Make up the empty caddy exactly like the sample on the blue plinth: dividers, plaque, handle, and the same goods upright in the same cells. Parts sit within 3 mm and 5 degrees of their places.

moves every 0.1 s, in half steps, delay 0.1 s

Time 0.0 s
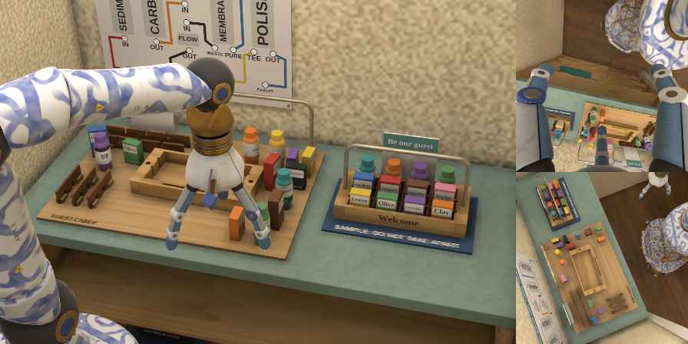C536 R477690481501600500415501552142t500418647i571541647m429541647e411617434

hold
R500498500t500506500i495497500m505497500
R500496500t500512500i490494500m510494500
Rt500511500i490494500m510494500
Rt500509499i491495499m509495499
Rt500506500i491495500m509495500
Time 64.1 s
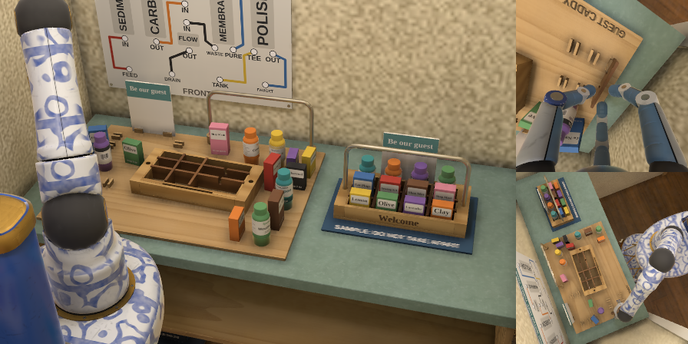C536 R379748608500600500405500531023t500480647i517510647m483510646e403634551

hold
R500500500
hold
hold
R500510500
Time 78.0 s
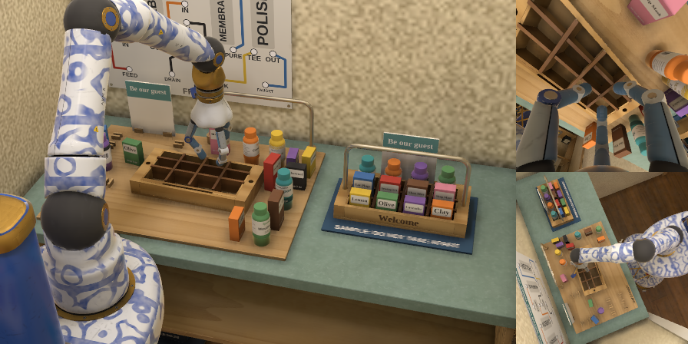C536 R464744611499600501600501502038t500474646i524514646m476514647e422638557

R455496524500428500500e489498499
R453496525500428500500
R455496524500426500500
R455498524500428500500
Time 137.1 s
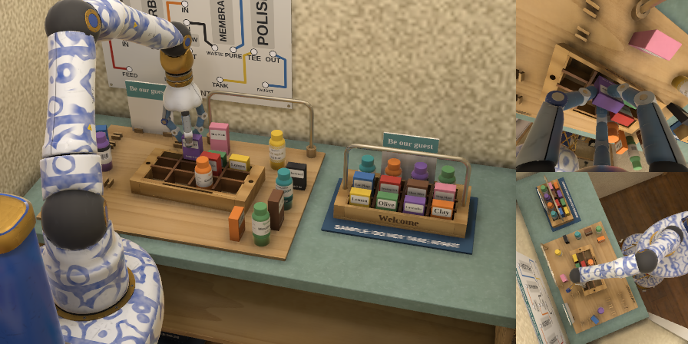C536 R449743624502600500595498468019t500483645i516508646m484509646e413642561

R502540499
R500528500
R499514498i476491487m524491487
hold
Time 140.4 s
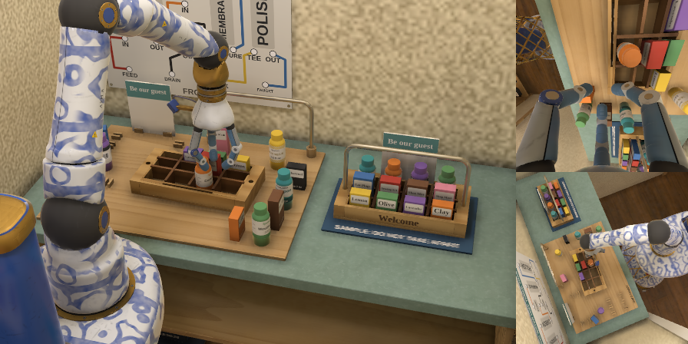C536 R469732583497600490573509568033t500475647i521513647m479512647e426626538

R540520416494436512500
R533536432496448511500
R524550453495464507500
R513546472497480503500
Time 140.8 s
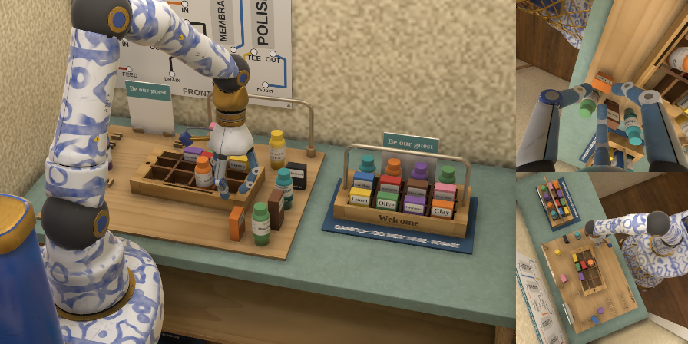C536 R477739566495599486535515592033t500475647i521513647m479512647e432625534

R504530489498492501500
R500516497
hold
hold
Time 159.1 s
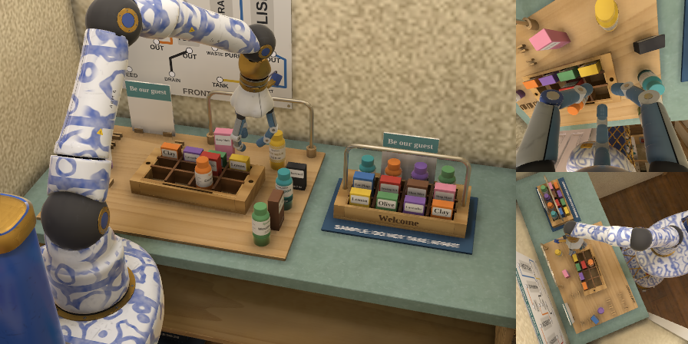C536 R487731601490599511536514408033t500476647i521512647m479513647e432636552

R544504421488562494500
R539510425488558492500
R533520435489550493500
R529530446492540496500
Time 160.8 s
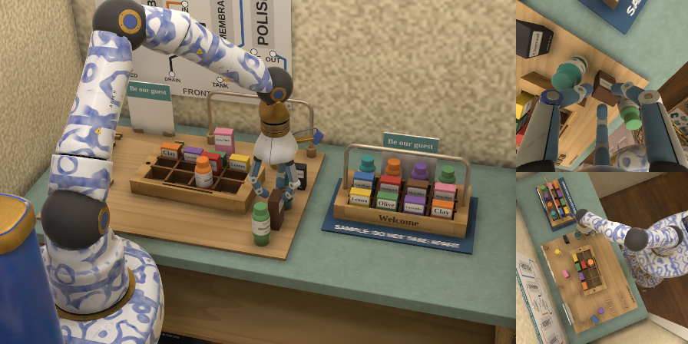C536 R501746576500600500473500404033t500476647i521512647m479513647e435639555

R500510500
hold
Rt500499500
hold
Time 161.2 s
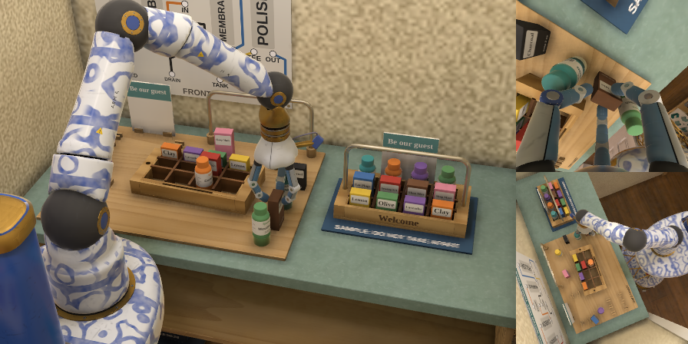C536 R501748576500600501473501404033t500476647i521512647m479513647e435641556

Rt500503500i496498500m503498500
Rt500505500i494497500m505497500
Rt500505500
Rt500505500i498499499m501499499
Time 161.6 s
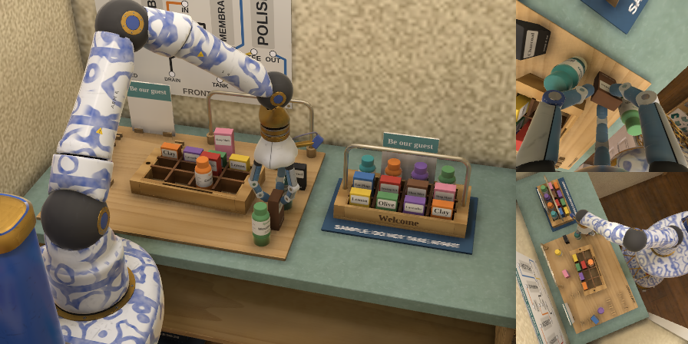C536 R501748576500600501473501404027t500479647i518510648m481511647e435640556

Rt500503498i494497497m506497497
Rt500509495i485492492m514492493
Rt500515492i478488487m521488488
Rt500516492i477487486m523487487
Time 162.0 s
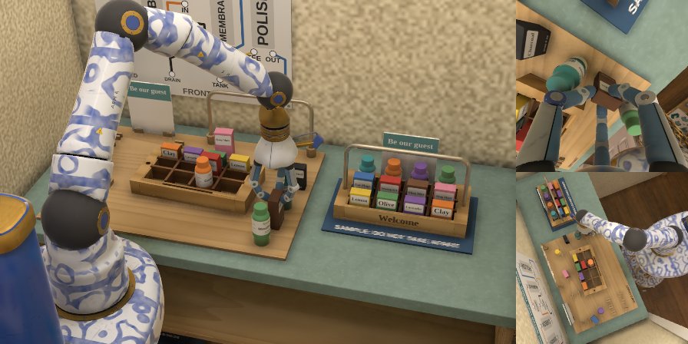C536 R501748576500600501473501404023t500481646i517509647m482510646e435640556

Rt500515493m523488487
hold
Ri477489487m522489488
hold
hold
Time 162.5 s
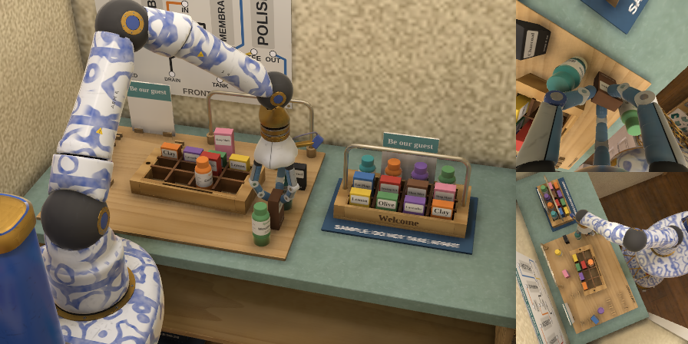C536 R501748576500600501473501404021t500482645i516508646m483509646e435640556

R500482500
R498460501
R494436502500496500500
R488418507500490500500
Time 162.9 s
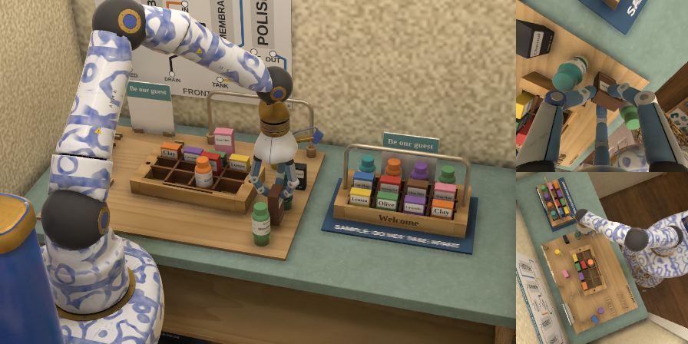C536 R500743576500600501473501404021t500482645i516509646m482509646e434639554

R472412520500478500500
R458420534500466500500
R444438545498454501500
R433462551498444501500
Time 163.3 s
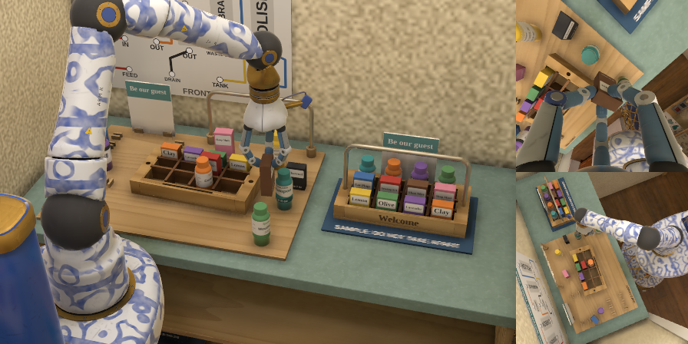C536 R495725580501600501489502401021t500482645i516509646m482509646e427631546

R429480555498440501500i477489487m523490487
R426490555498440501500
R427496553500442500500
R429496552501442502500
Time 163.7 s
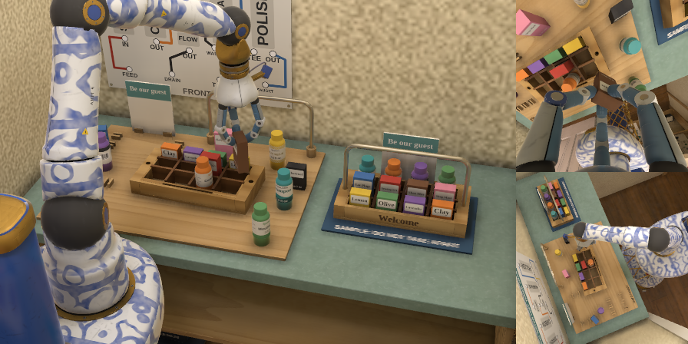C536 R479719592501600500533500406021t500482645i516509646m483510646e421628542

R427496553500442503500
R430496554500444500500
R429498552500442500500
R429500552501442502500
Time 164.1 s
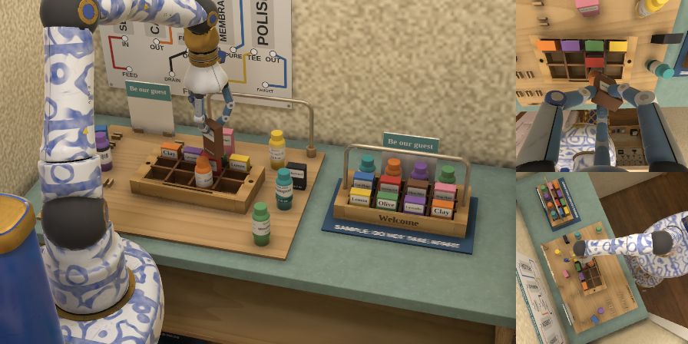C536 R463719604501600500570500429021t500482645i517509646m483510646e417628543

R435508550501448502500
R444516542500454500500
R464520526500470500500i476490486
R485520510501488502500
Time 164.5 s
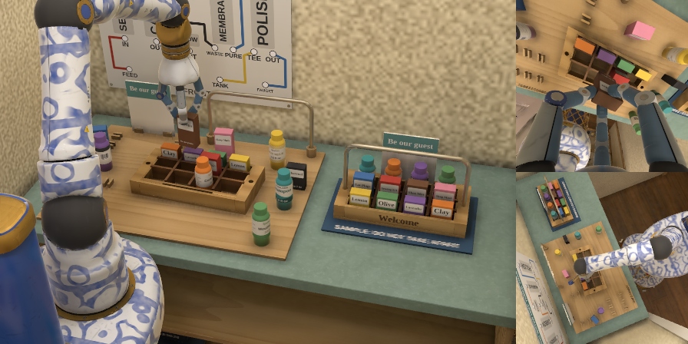C536 R449720614501600500593499463021t500482645i517509646m483510646e414630546

R496514501
R500504500
R500500500500500500500
hold
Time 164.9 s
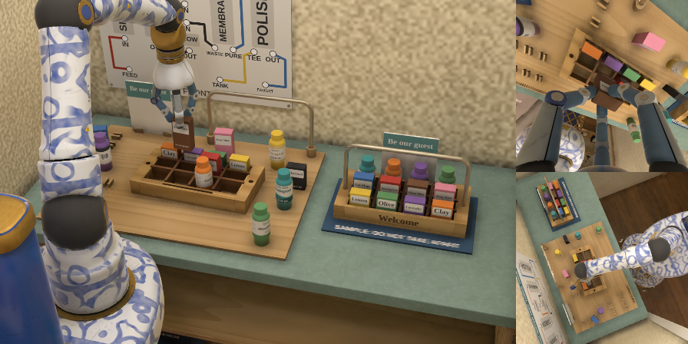C536 R446723616500600501595500468021t500483645i516509646m483510646e413631547

hold
R503508500499500498500
R503520500497500497500
R501536502
R500550500e492516522
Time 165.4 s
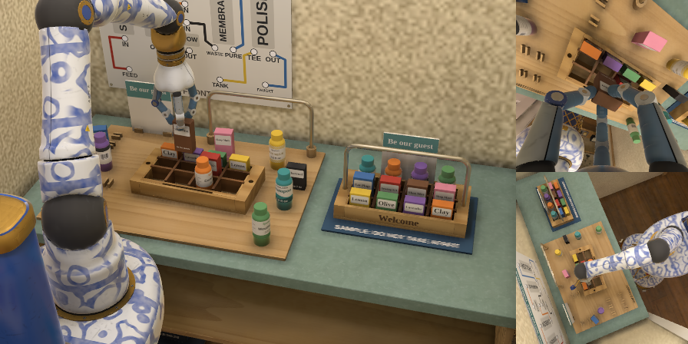C536 R447726616501600500595499468021t500483645i516509646m483510646e413632549

R502556499
R500554500
R502550499502500499500
R502544499i476490486m524490487
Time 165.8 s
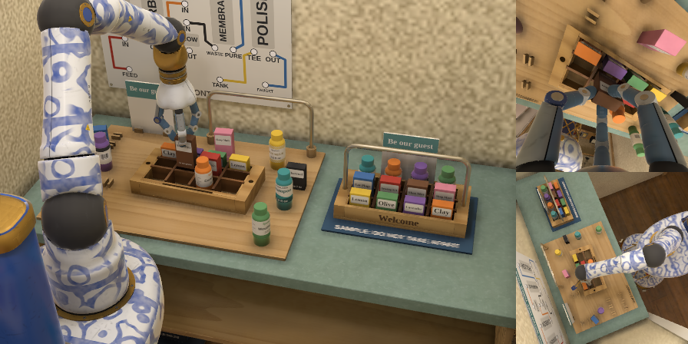C536 R447737616501600499595498468021t500483645i516509646m483510646e412635554

R500532500
R499524498
hold
hold
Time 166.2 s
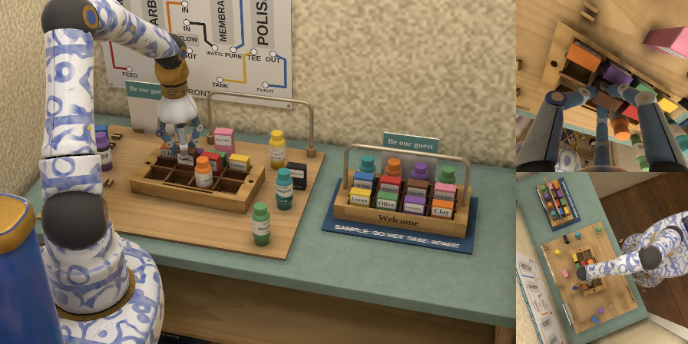C536 R447745616502600500595498468021t500483645i516509646m483510646e413638557

hold
R500500500
Rt500510496i481493491m518493491
Rt500503499i493498498m507497498
Rt500499500i501500500m499500500
Ri501500500m499501500
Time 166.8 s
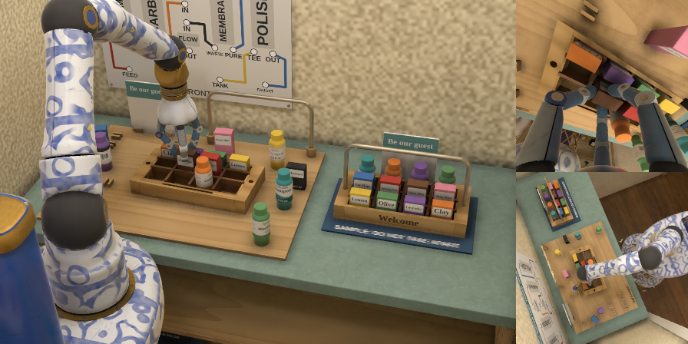C536 R447746616502600500595498468024t500481646i518510647m482511647e413638557

Rt500499499i501501499m499501499
Rt500498499i501501499m499501499
Rt500497500i502502500m498501500
Rt500498500m498501500
Rm499501500
Rt500499501i501501500
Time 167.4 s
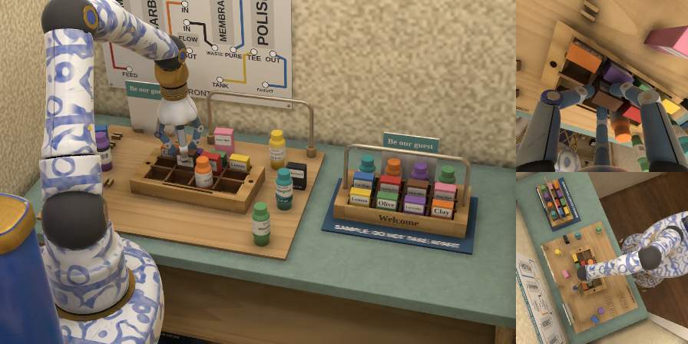C536 R447746616502600500595498468030t500478645i520512647m479512646e413638557

Rt500498501
Rt500498501
hold
R500496500
R500484500t500499500
R504470502500498500500
R519460518504494499500
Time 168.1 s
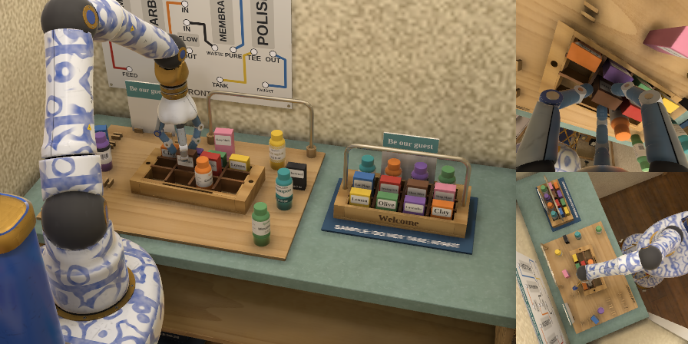C536 R447744616502600500595498468033t500476646i521512647m479513646e412637556

R539458535510492500500
R555472549516488500500
R564488557519486498500
R560504555519486498500
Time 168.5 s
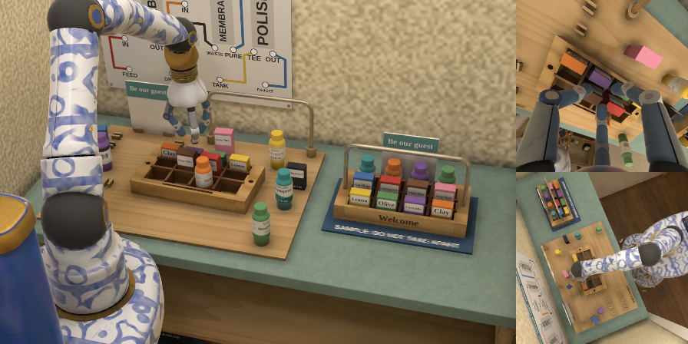C536 R455736623502600507597500474033t500475646i521512647m479513646e417637556

R549514545516488497500
R533518528512494498500
R514518512507498499500
R504512505
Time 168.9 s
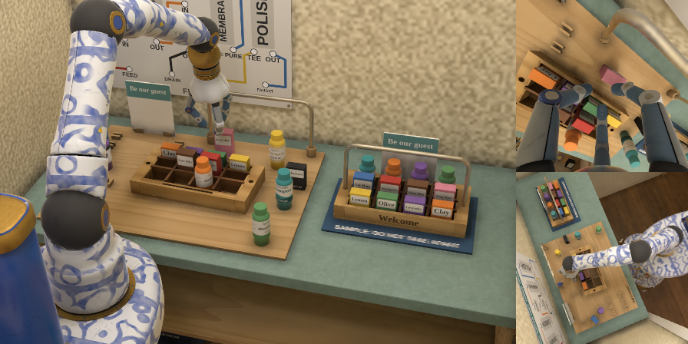C536 R465738633503598518598501482033t500475646i521512647m479513646e424642560

hold
R500500500
hold
hold
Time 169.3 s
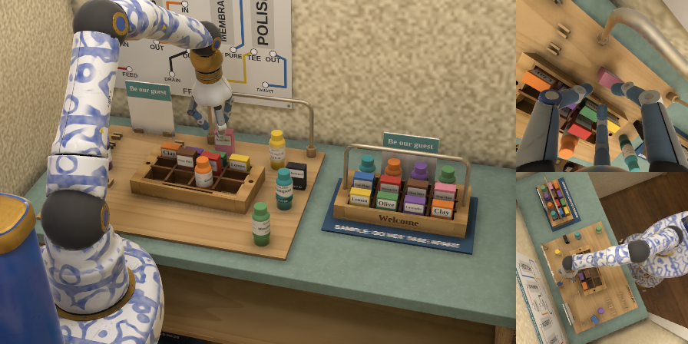C536 R466740633503598519598501483033t500475646i521512647m479513646e425642561

hold
R503506510
R506516521
R507524525502498499500
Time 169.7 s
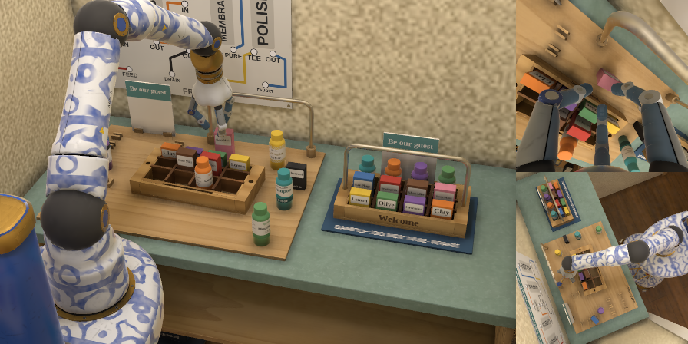C536 R466741635503598519598501483033t500475646i521512647m479513646e425643561

R506528521
R504526512
R501522504
R500510500
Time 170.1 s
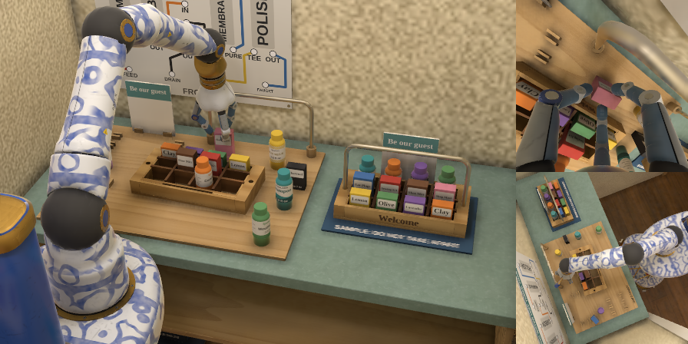C536 R468747639503598520599500483033t500475646i521512647m479513646e427648565

hold
hold
Rt500502500i497498500m502499500
Rt500504500i495497500m503498500
Rt500504500m503498500
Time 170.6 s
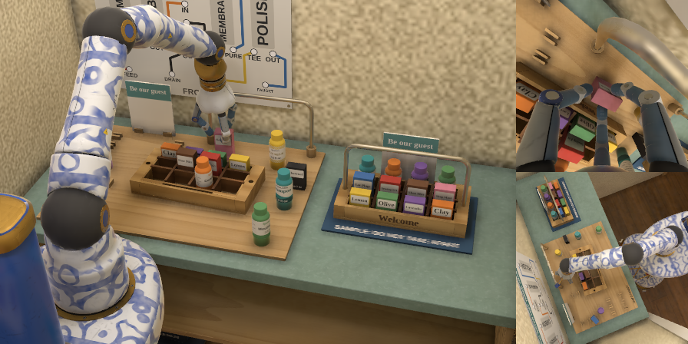C536 R468747639503598520599500483031t500476646i520511647m479512646e427648566

Rt500504500i499500499m501499500
Rt500504500i500500499m499500500
Rt500505498i491495496m508496497
Rt500510495i482490492m517491492
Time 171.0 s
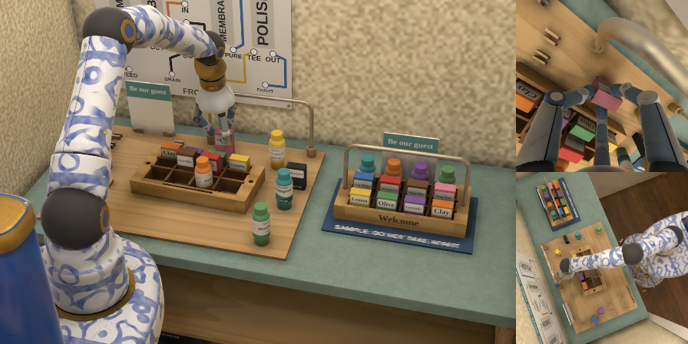C536 R467747639503598520599500483027t500481647i519511646m480512647e427648566

Rt500514492i477487487m523487487
Rm522489488
Ri479490488
hold
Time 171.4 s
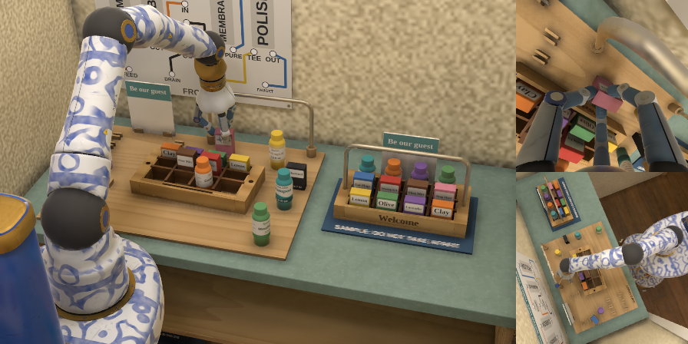C536 R468747639503598520599500483021t500483645i516508646m482509646e427648566

hold
R497484497m522490488
R495468491
R491458473
R487452459
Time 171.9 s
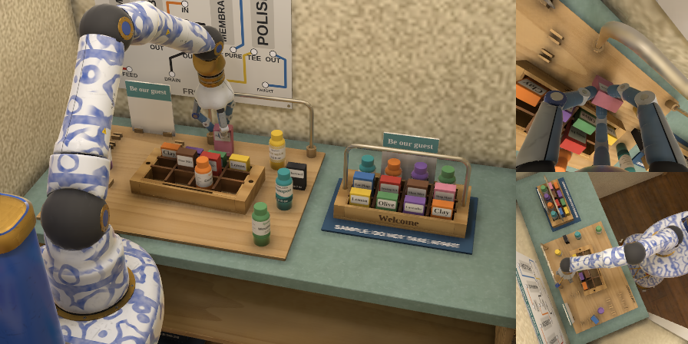C536 R467743637503598520599500483021t500483645i516508646m482510646e426646564

R474438462497504500500
R457430473496506501500
R436438477494508502500
R421452472491510502500
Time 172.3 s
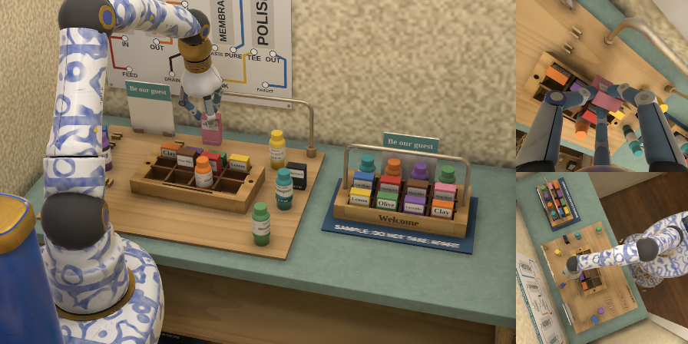C536 R459729629504598519598500480021t500483645i516508646m482510646e421636555

R414462469491512502500
R412468471491512502500
R420480474493510501500t500512494i479491488m523491487
R431492478494508502500
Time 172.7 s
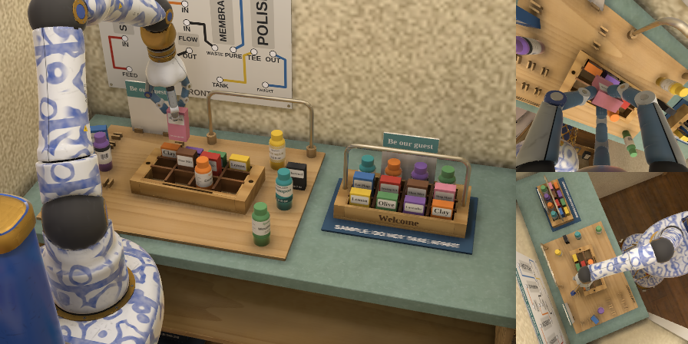C536 R441722623504599514596500472021t500483645i516508646m482510646e411630546

R457506485496506501500
R482516494
R493514498498502501500
R497504500
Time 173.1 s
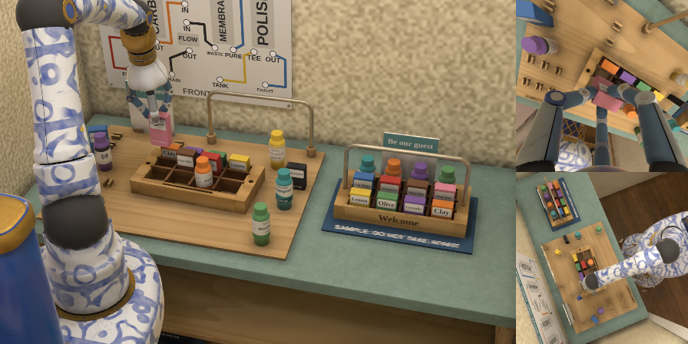C536 R433724620504599511595500469021t500483645i516508646m482510646e407628543

hold
Ri478492488
hold
hold
R501504502500500497500
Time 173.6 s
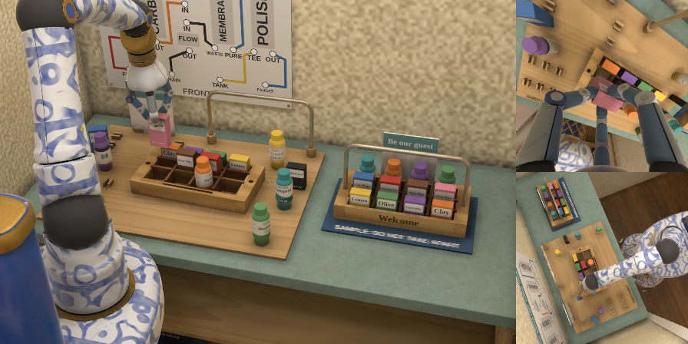C536 R433724620504599511595500468021t500483645i516509646m482510646e407628543

R503510503501502494500
R503528500
R502546499500500497500
R502556499
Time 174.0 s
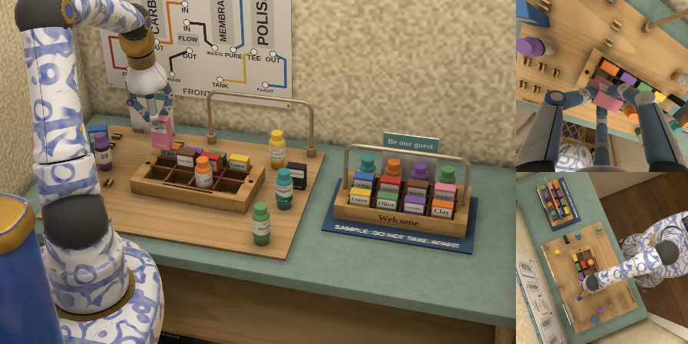C536 R433727620506599511595498467021t500483645i516509646m482510646e406629544

R500560500
R502558499
R502548499i478493488m524491486
R500536500
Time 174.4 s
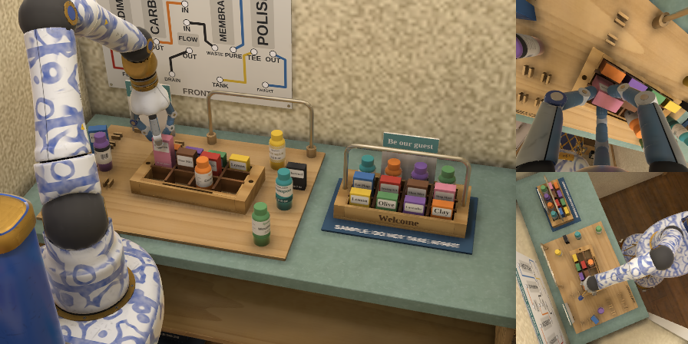C536 R433740621507599511595497468021t500483645i516509646m482510646e406633550

R499526498
R499512498
hold
hold
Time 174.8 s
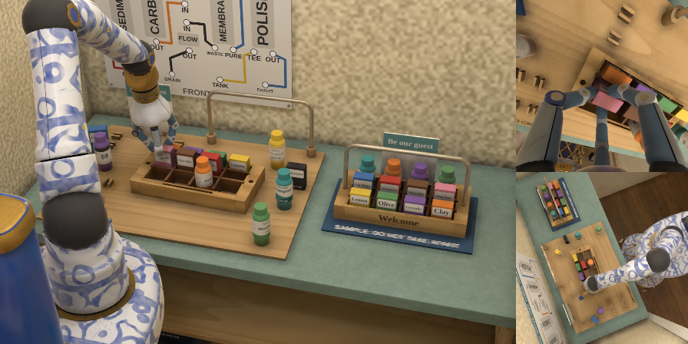C536 R433746620507599511595497468021t500483645i516509646m482510646e406635553

Rt500506498i488496495m513495494
Rt500499500i499500500m501500500
Ri501500500m499500500
Rt500499500i501501500m499501500
Rt500498500i501501500m499501500
hold
Ri500501499
hold
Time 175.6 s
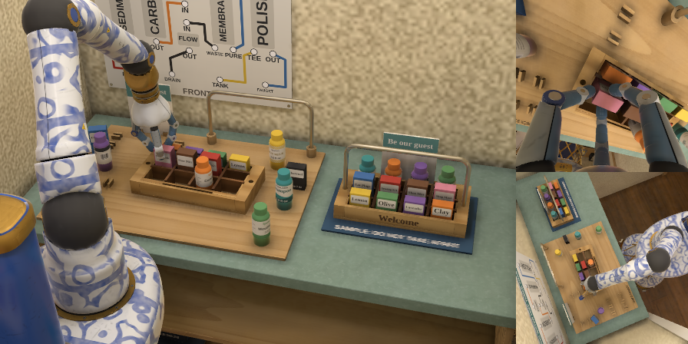C536 R433746620507599511595497468027t500480645i519510646m479511646e406635553

hold
hold
R500484500t500498500i502501501m498501500
R497466503
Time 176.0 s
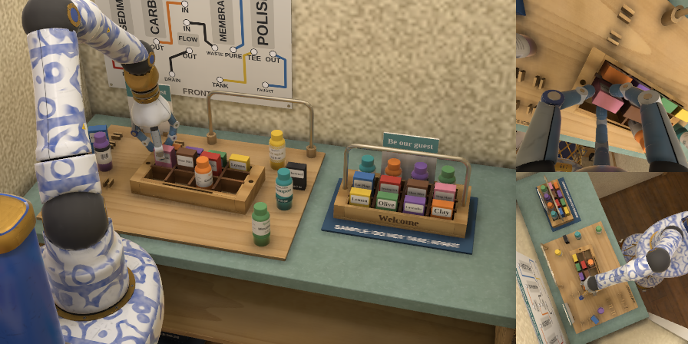C536 R433746620507599511595497468028t500479645i519511646m479511646e406635553

R473454509498500501500i502501500
R447454517494498502500t500498501i502501500m500501500
R426464523493496503500t500497501i502501500
R415476528494496505500t500497501m500501500
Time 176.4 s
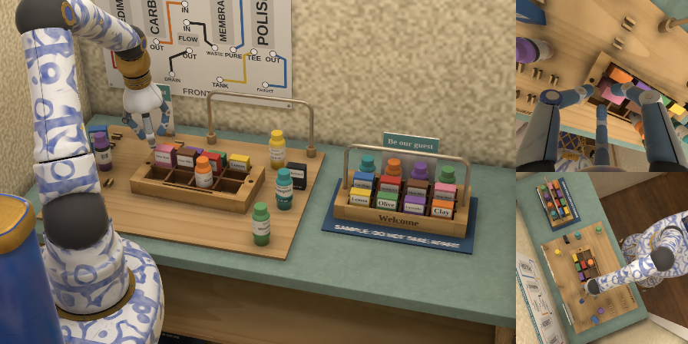C536 R427737622506599510595497468032t500477645i521512646m477512646e403633550

R410484529492496506500
R412490528491496505500i501501500
R419498524494496505500t500499500
R434504520495498504500
